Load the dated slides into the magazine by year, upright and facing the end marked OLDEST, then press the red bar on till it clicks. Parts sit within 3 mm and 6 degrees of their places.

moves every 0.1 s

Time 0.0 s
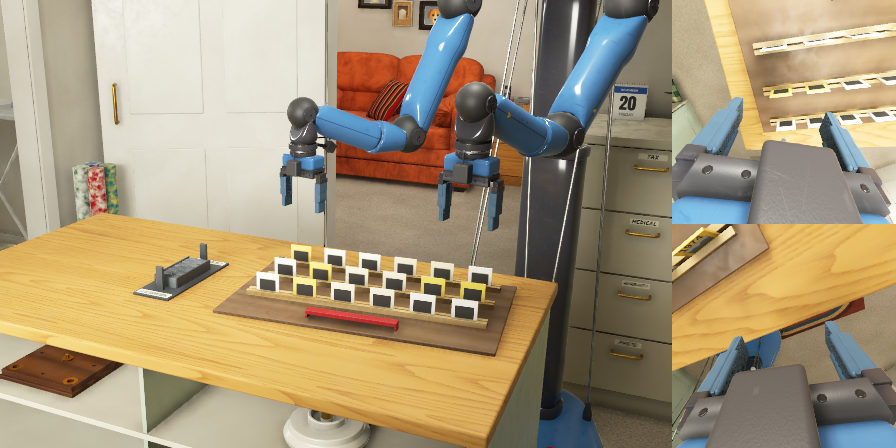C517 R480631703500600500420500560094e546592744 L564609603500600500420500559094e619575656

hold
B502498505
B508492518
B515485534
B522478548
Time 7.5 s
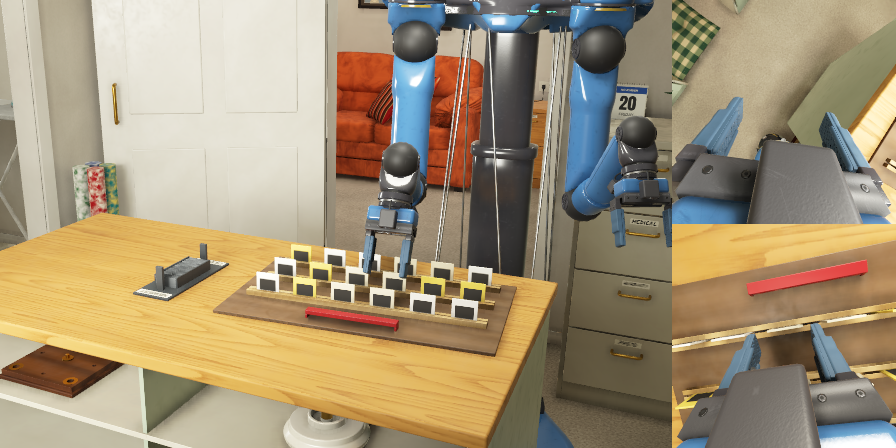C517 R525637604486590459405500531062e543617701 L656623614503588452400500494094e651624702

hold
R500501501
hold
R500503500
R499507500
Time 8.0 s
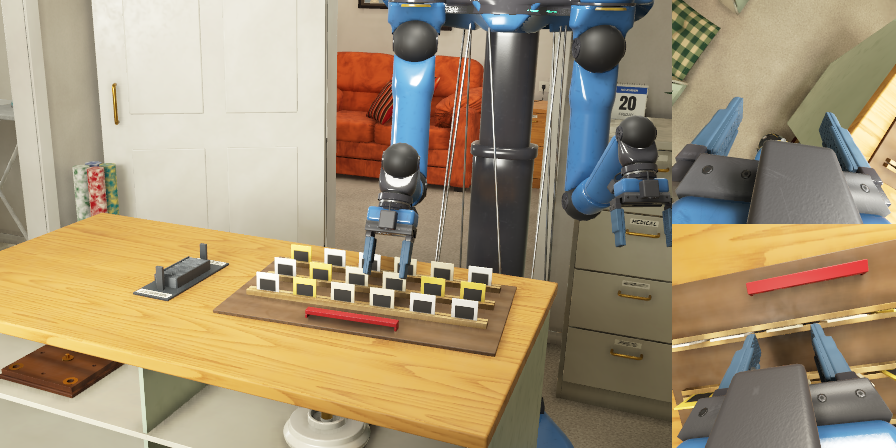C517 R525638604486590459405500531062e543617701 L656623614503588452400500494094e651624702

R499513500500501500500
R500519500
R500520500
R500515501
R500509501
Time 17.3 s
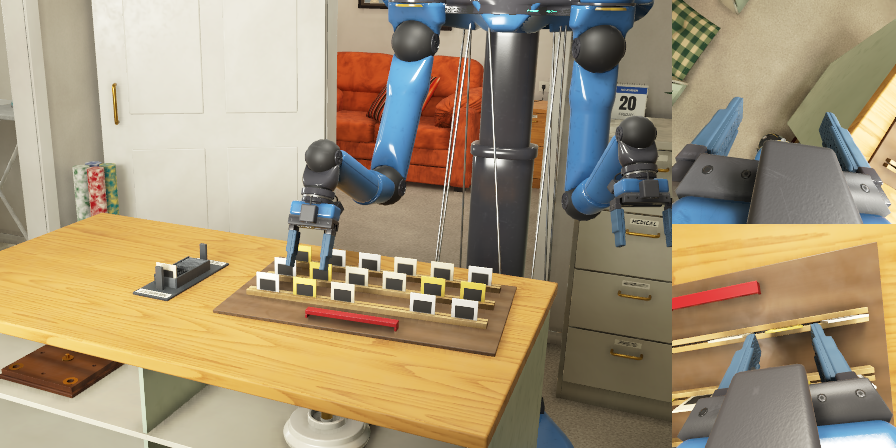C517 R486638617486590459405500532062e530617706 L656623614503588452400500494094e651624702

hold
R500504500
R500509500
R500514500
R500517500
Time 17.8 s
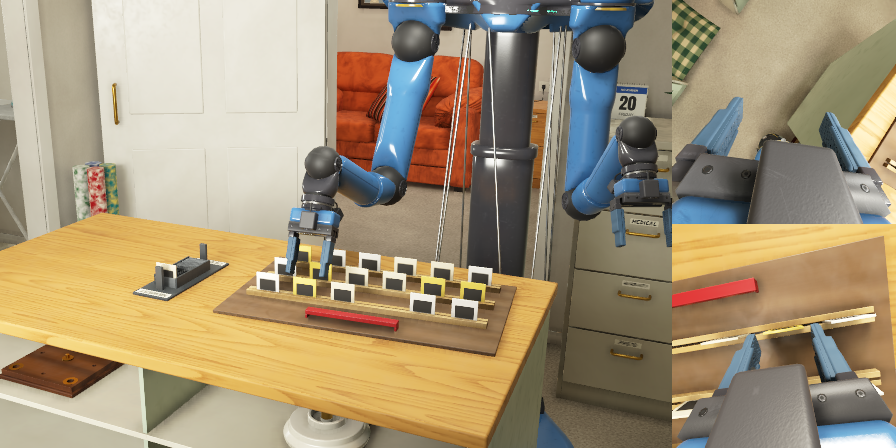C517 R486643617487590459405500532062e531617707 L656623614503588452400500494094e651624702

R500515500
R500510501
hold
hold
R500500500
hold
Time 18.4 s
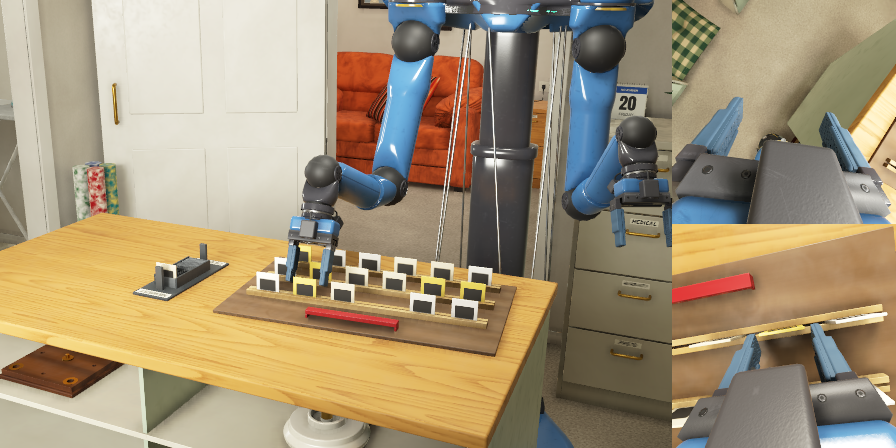C517 R485647617486590459405500532062e531618708 L656623614503588452400500494094e651624702

R500500500500500501483
hold
R500499500500500500500
hold
hold
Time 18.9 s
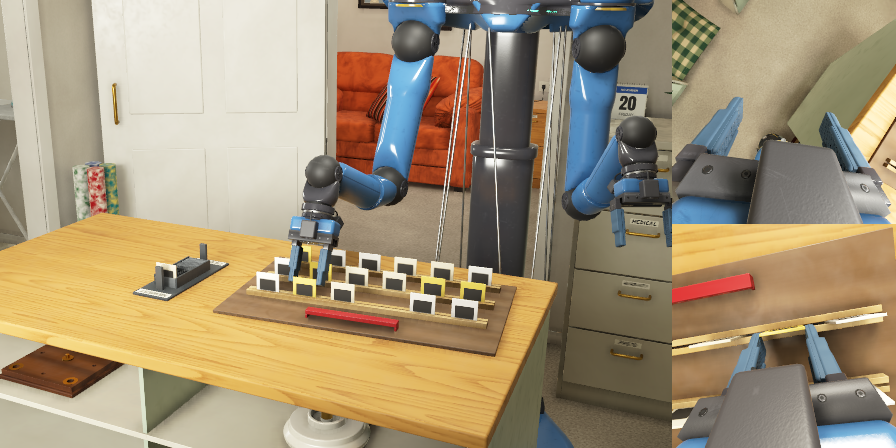C517 R485647617486590459405500532049e531618708 L656623614503588452400500494094e651624702

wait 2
R500499500500500500495
R500498500
R500493500
R500486500
R499475501
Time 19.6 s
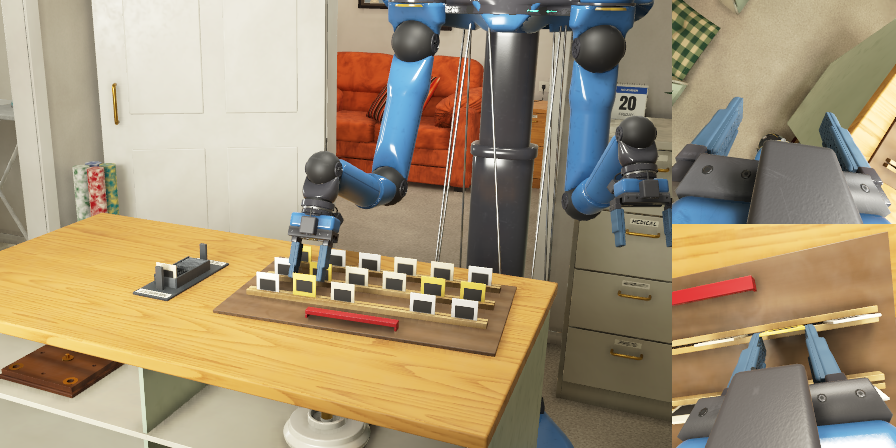C517 R485643617486590459405500532049e531617707 L656623614503588452400500494094e651624702

R495467502
R483471505
R470480509501500499500
R459489512500501498500
R453497513499502498500
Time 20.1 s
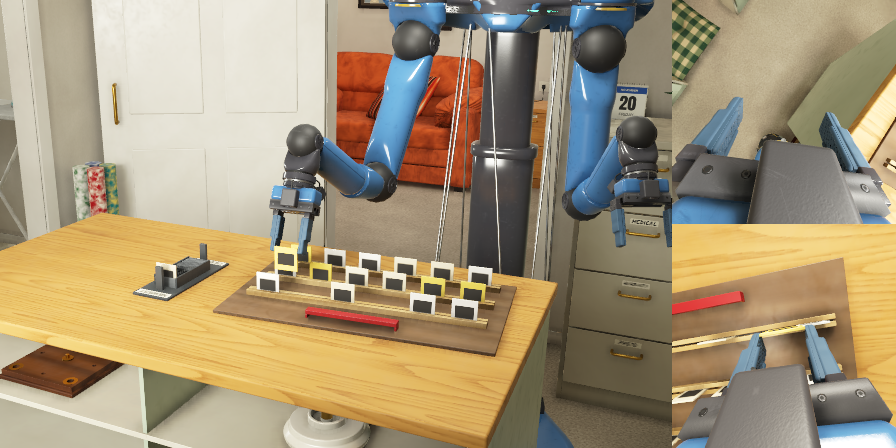C517 R473631621487590459405501532049e523614703 L656623614503588452400500494094e651624702

R451500514499502498500
R452499515499502497500
R452499515498503497500
R452499514498503497500
R452499514498503497500
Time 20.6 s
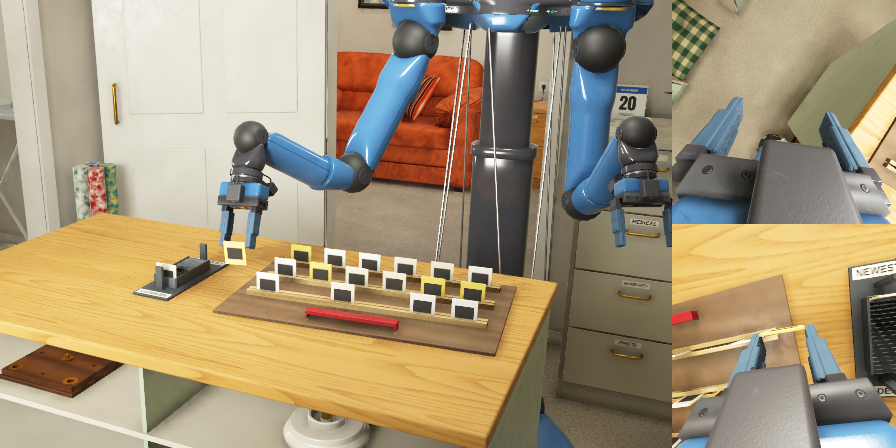C517 R449631628490590457407507536049e508607702 L656623614503588452400500494094e651624702

R452499515499503497500
R452500515499502497500
R452500515499502498500
R456499514
R463500511
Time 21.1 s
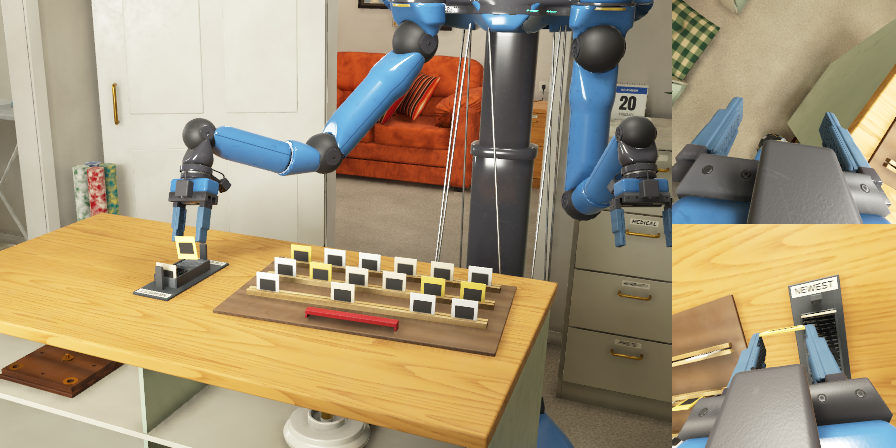C517 R420631636494589455409513539049e491595703 L656623614503588452400500494094e651624702

R475503508
R486504504
R494503502
hold
R501500500
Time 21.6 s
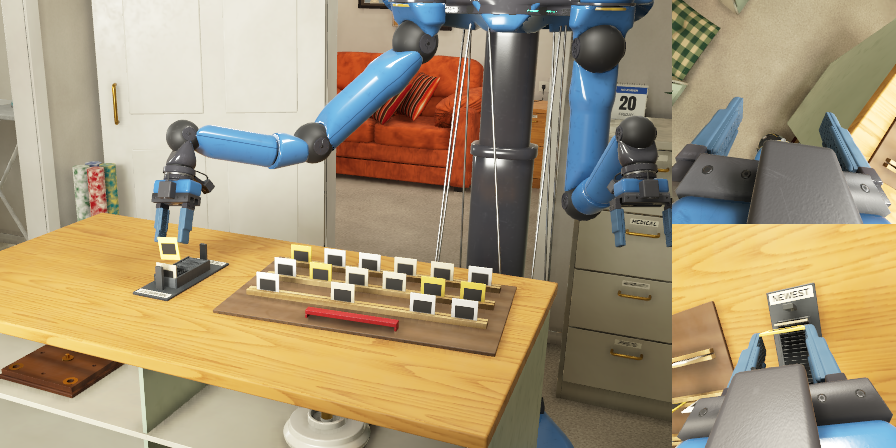C517 R412633638493589456409513540049e486590703 L656623614503588452400500494094e651624702

hold
hold
hold
R499506500
R497512501
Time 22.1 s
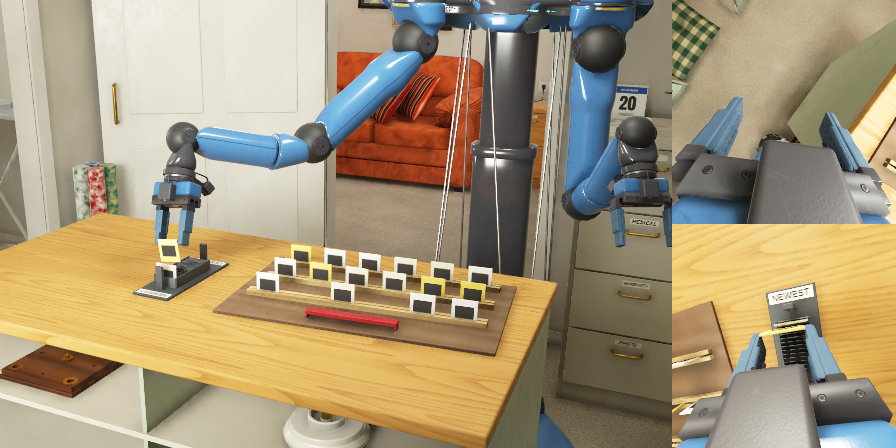C517 R412634638493589456409513540049e486590703 L656623614503588452400500494094e651624702

R496514502
R496514502
R496514502
R497513501
R500513500502500505500
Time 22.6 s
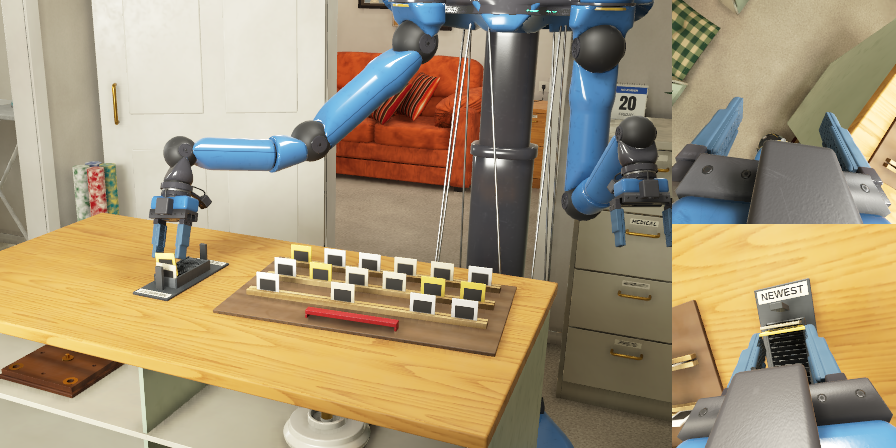C517 R410642639493589456409513540049e485589703 L656623614503588452400500494094e651624702

R503512499504500509500
R503511499504501509500
R502509499502500505500
R501505500501500502500
hold
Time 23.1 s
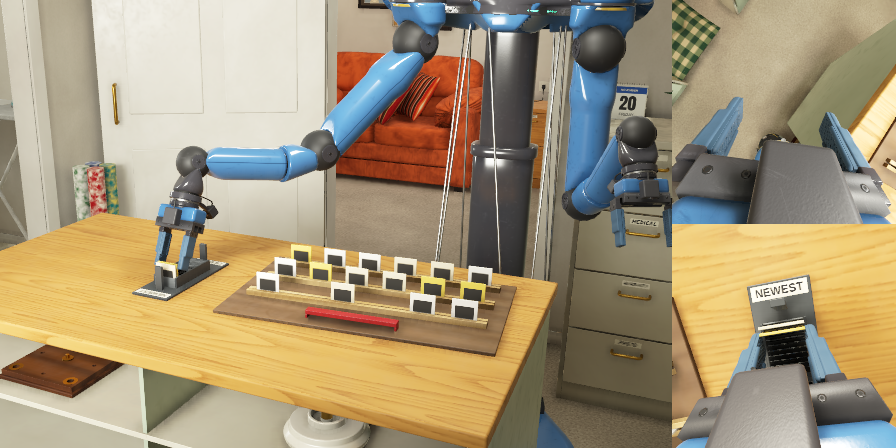C517 R411647639483590460408500540049e490595703 L656623614503588452400500494094e651624702

R500500500
hold
R501500500500500500513
hold
hold
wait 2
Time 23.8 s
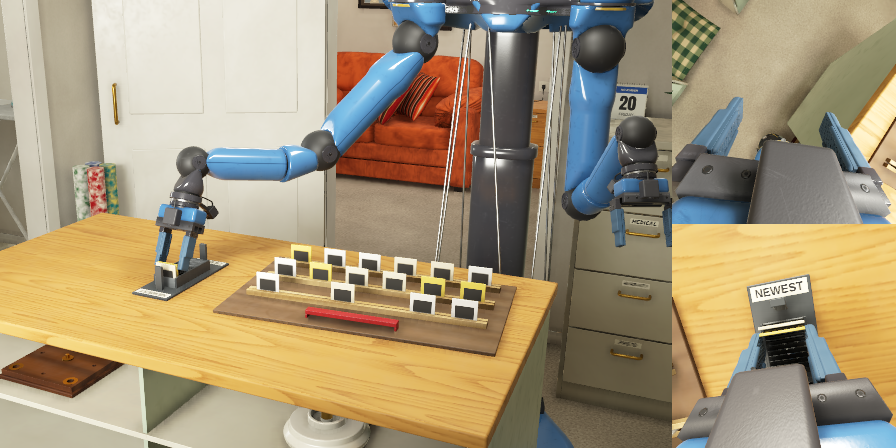C517 R411647639482590460409500540049e490595703 L656623614503588452400500494094e651624702

hold
hold
R500499500
R500498500
R500493500
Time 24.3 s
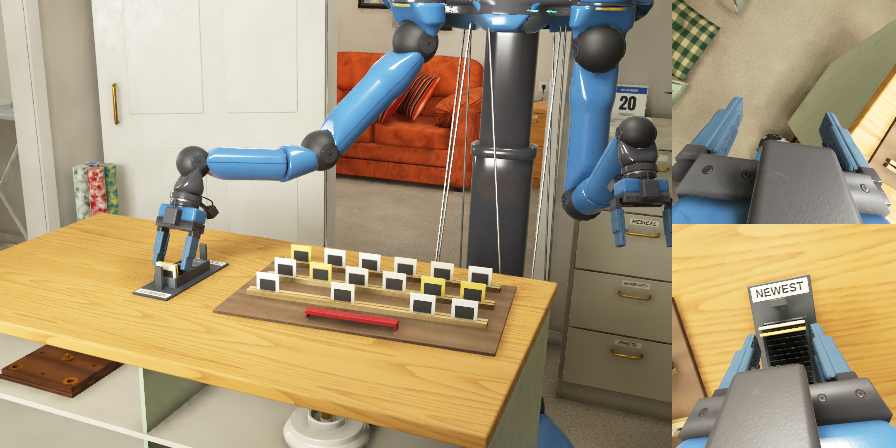C517 R411647639483590460409500540062e490595703 L656623614503588452400500494094e651624702

R500487500
R503479500
R509475499
R524482497
R538493494
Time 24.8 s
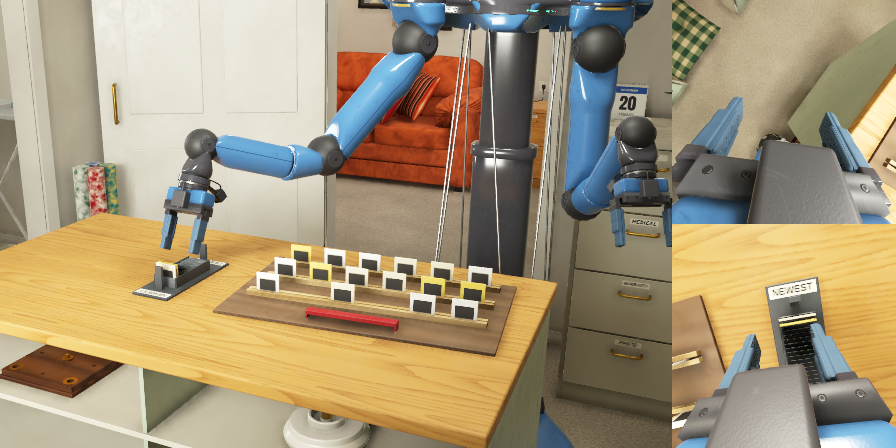C517 R419637638482590460409500541062e494598703 L656623614503588452400500494094e651624702

R547499493500499500500
R551500493
R553501493
R553501492500499499500
R553501492500498499500
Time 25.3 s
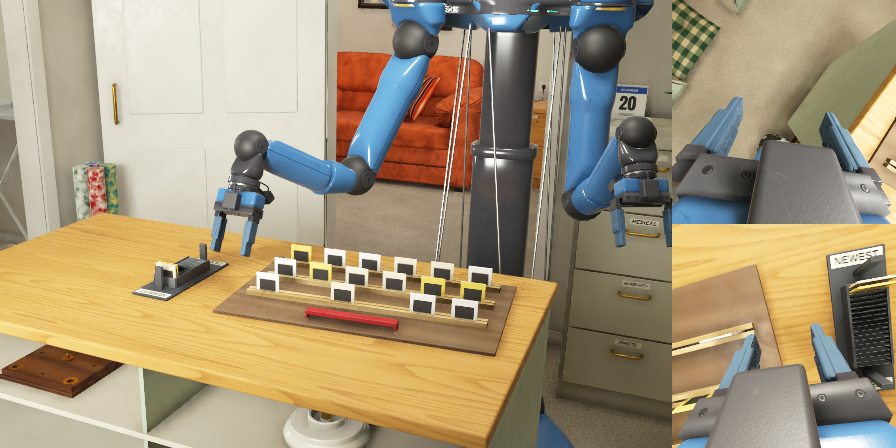C517 R444637634483590460408500539062e512611706 L656623614503588452400500494094e651624702

R553500492
R553500492500499500500
R553501493500498500500
R553501493
R553500492500498499500
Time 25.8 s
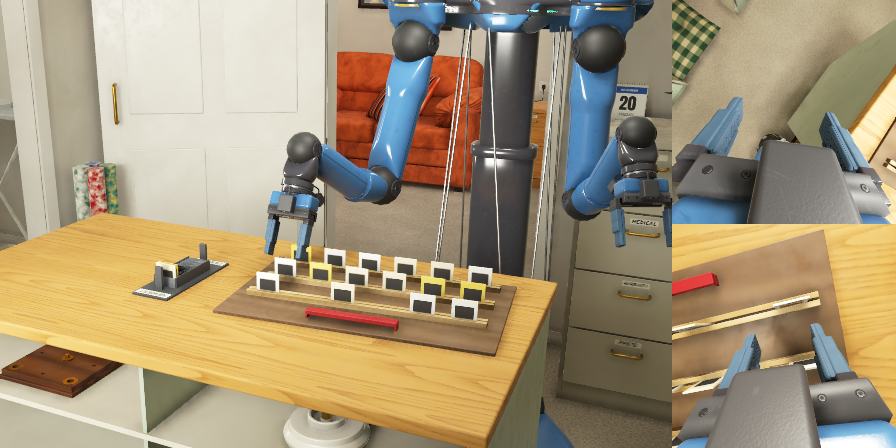C517 R476637630484590460407500537062e528618711 L656623614503588452400500494094e651624702

R553500492
R552500493500498500500
R552500493
R553500492500498499500
R553500492
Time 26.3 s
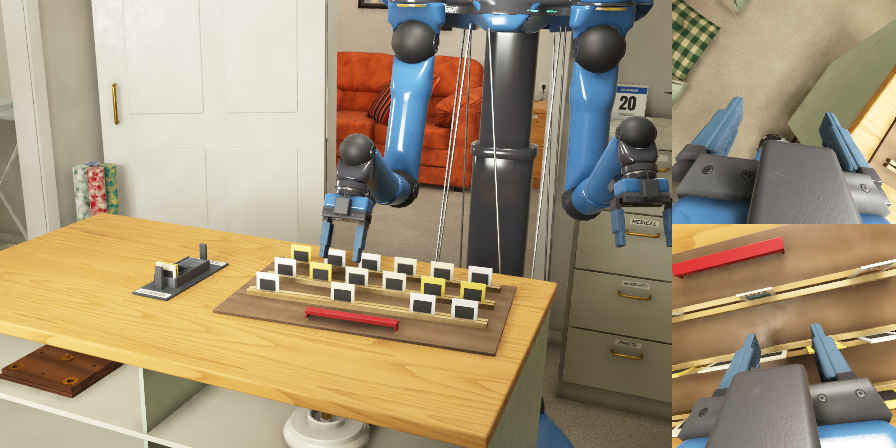C517 R502637627485590459406500534062e539621716 L656623614503588452400500494094e651624702

R552500493
R552500493500499500500
R552500492500498500500
R552501492
R552502493
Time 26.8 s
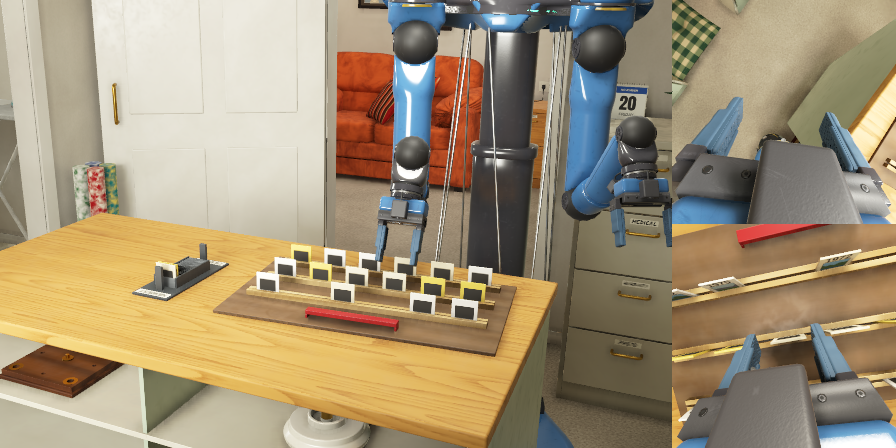C517 R534637622485590459405499532062e546622717 L656623614503588452400500494094e651624702

R548502494
R541502494
R529502496
R518501498
R508500499
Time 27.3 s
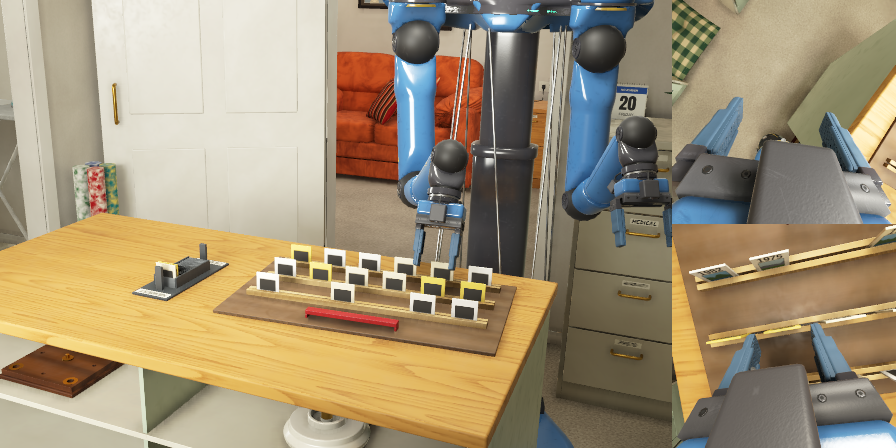C517 R551638620486590459405500532062e551621715 L656623614503588452400500494094e651624702

hold
R500500500
hold
hold
R500504500
R500508500
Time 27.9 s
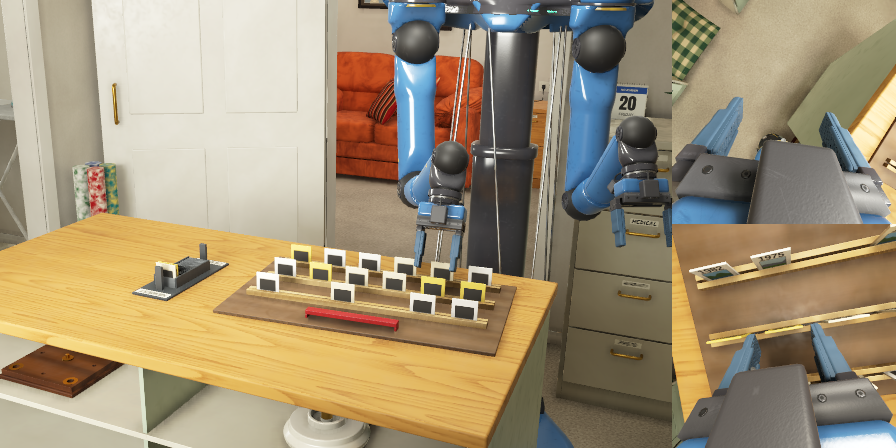C517 R551640620486590459405500532062e551621715 L656623614503588452400500494094e651624702

R500514500
R500518500
R500515500
R500509501
R501504501
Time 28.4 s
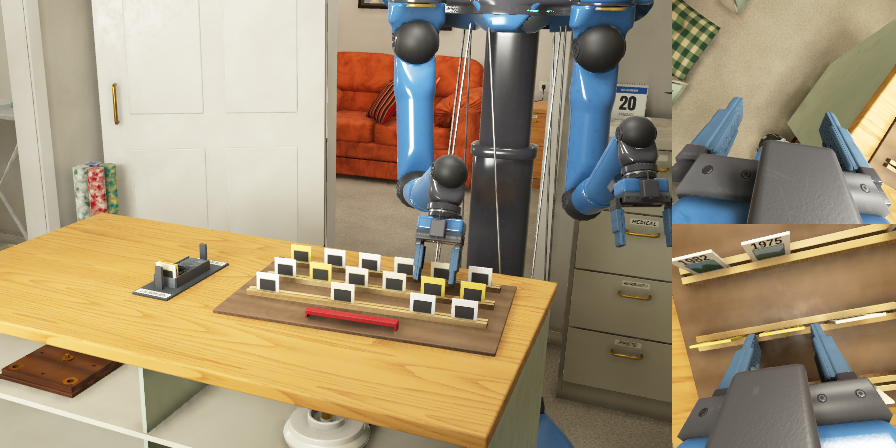C517 R551647620486590459405500532062e550622718 L656623614503588452400500494094e651624702

R501501500
hold
hold
R500500500500500500483
hold
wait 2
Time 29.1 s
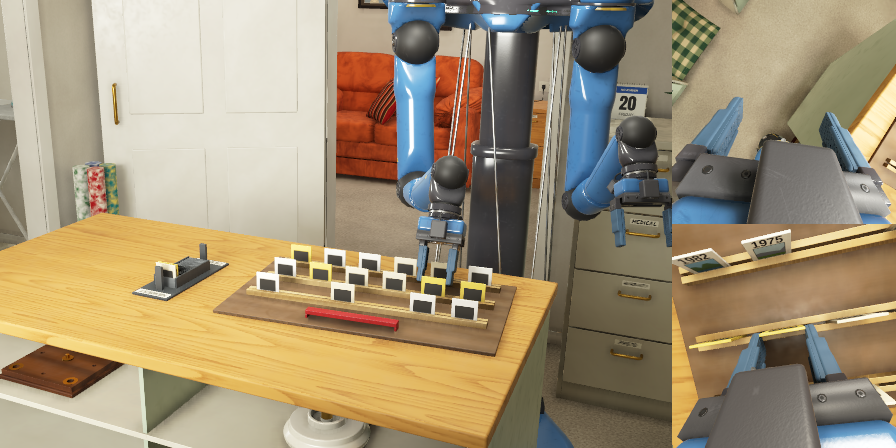C517 R552647620486590459405500532049e550622718 L656623614503588452400500494094e651624702

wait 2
R499499500500500500495
R500498500
R500494500
R500488500
R499479500
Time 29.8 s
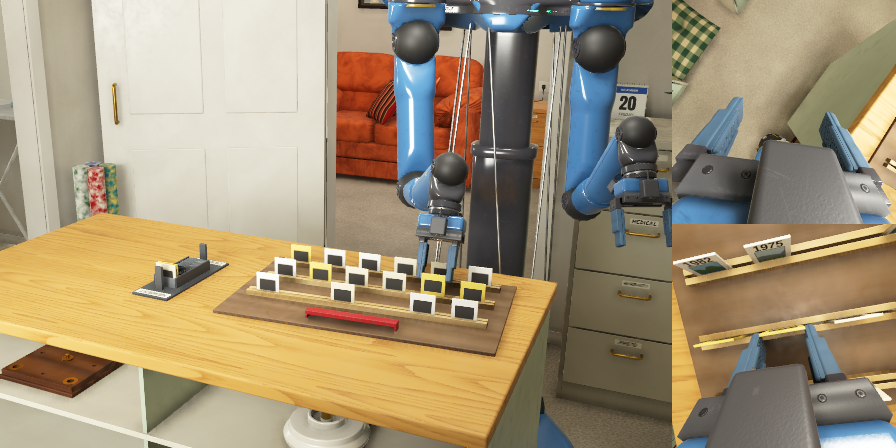C517 R552644620486590459405500532049e550622717 L656623614503588452400500494094e651624702

R496469501
R486468503
R471477504
R458488506
R450495508500501499500
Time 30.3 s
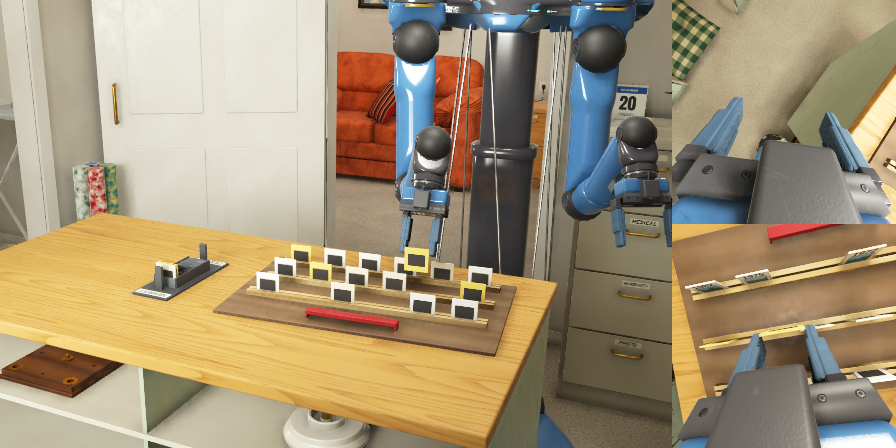C517 R543631621486590459405500532049e548621713 L656623614503588452400500494094e651624702

R447499508
R447500508499501499500
R448500508
R448500508500501499500
R448500508500502499500
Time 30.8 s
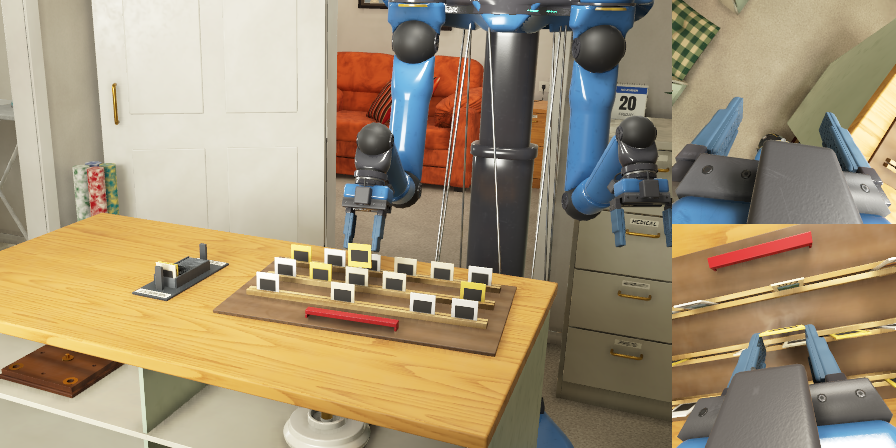C517 R511631626488590458406503533049e540621714 L656623614503588452400500494094e651624702

R448500508499502499500
R448499508499502499500
R448499508499502498500
R448499508499502498500
R448500508499502499500
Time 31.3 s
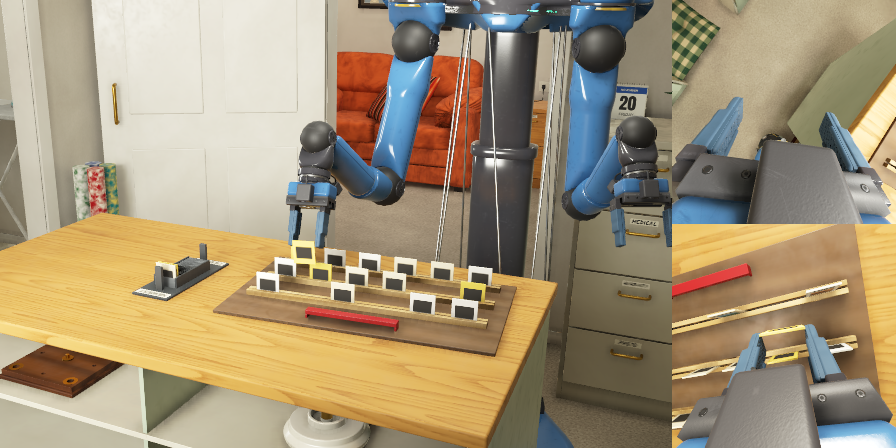C517 R482631630491590457407507536049e529618711 L656623614503588452400500494094e651624702

R448500508500502499500
R448499508500502499500
R448499508499502499500
R448500509499502499500
R448499509499501499500
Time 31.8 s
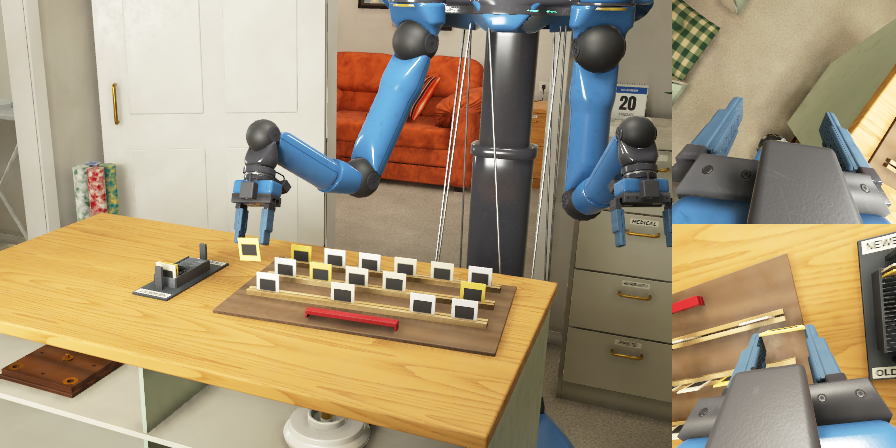C517 R453631634492590457408510539049e513612707 L656623614503588452400500494094e651624702

R448499508499501499500
R448499508
R448499508500501499500
R450499508
R454500507
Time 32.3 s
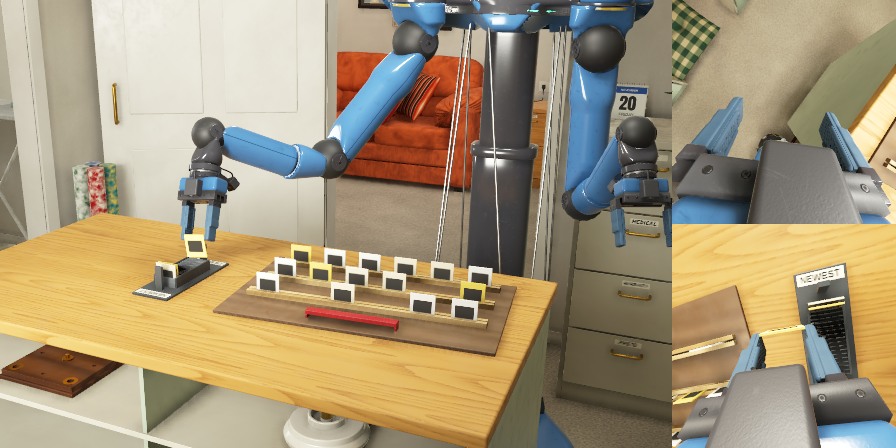C517 R424631638494590456409513540049e494599704 L656623614503588452400500494094e651624702

R465502505500501501500
R479504503
R490504502
hold
hold
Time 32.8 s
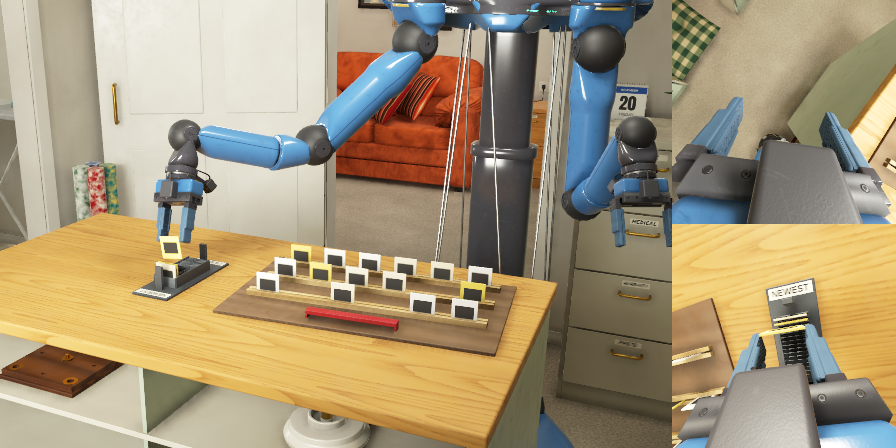C517 R413633640493589456409513541049e487592704 L656623614503588452400500494094e651624702

hold
hold
hold
R498506500
R497512501
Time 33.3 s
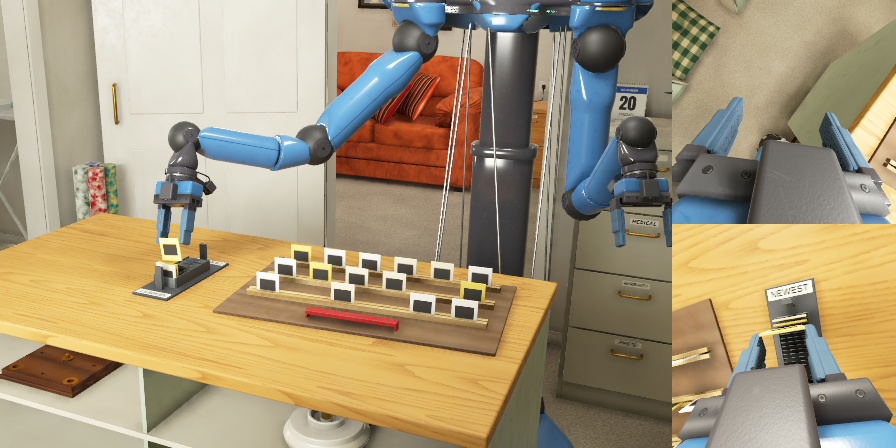C517 R413634640493590456409513541049e487592704 L656623614503588452400500494094e651624702

R496515502
R496515502
R496514502
R497514502500500501500
R500513500502500505500
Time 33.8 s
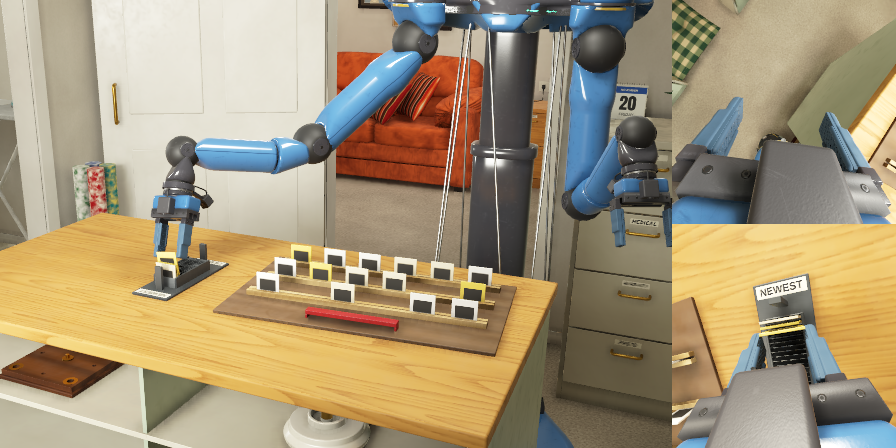C517 R411643641492590456409511540049e486591704 L656623614503588452400500494094e651624702

R503512499504500509500
R503510499504500508500
R502509499502500505500
R501506500501500502500
hold
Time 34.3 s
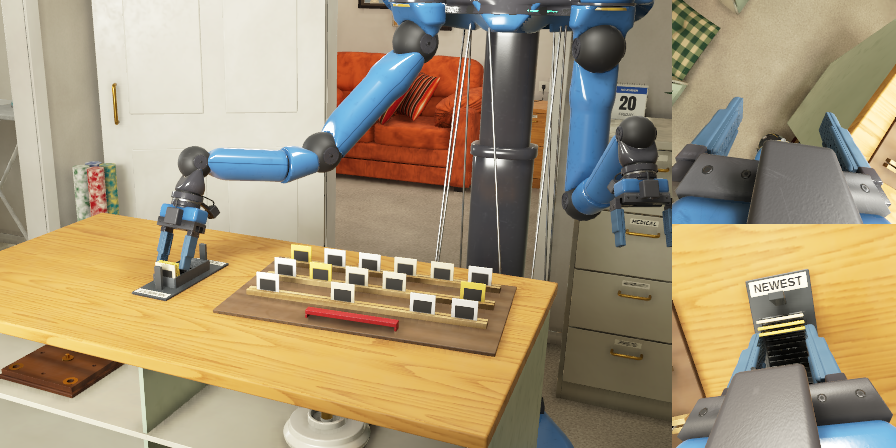C517 R412647640482590461409500541049e491596704 L656623614503588452400500494094e651624702

hold
R500500500500500500513
hold
hold
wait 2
R501499500
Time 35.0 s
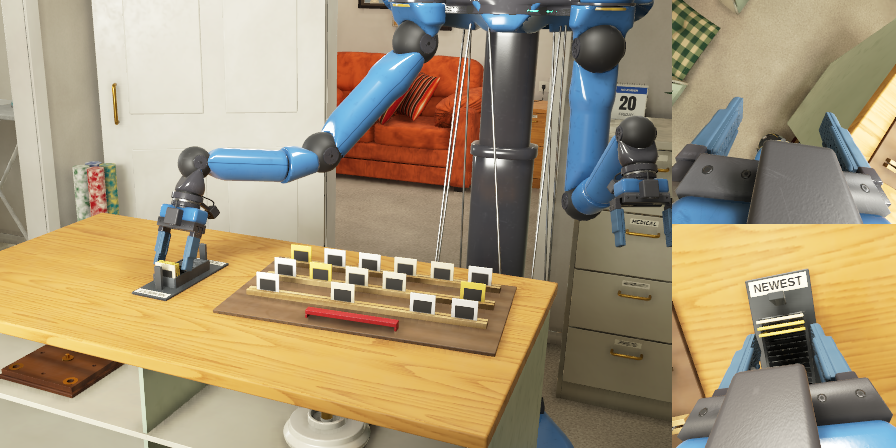C517 R412647640482590461409500541062e491596704 L656623614503588452400500494094e651624702

R501498500
R500494500
R500487500
R503478500
R509475500
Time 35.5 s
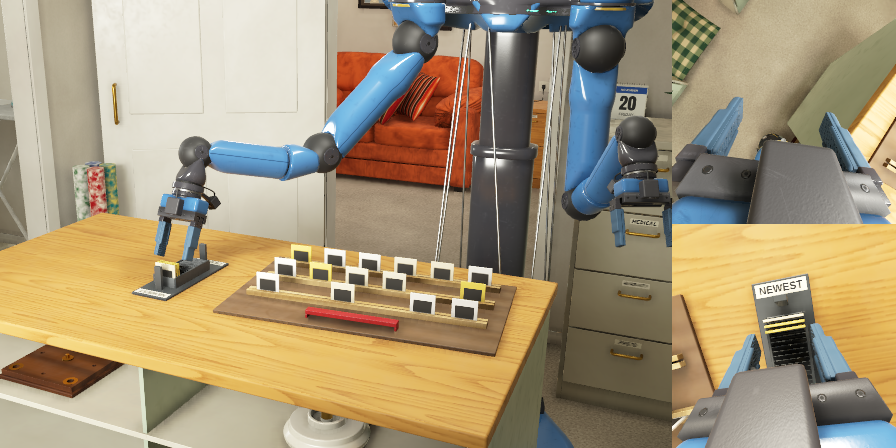C517 R413640640482590461409500541062e492596704 L656623614503588452400500494094e651624702

R522482500
R537492499
R547498499500499500500
R551500499500498500500
R553501499500497500500
